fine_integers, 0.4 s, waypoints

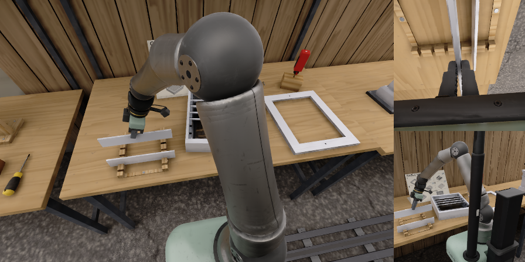R 456 304 158, 0 37 -93, -100 -1 0, 6. Base. Camera 7 138 695, 62 -10 -78, -17 -99 0
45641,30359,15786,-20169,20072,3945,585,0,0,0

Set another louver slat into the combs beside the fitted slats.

45617,30327,15780,-20171,20069,3949,0,0,-3718,1
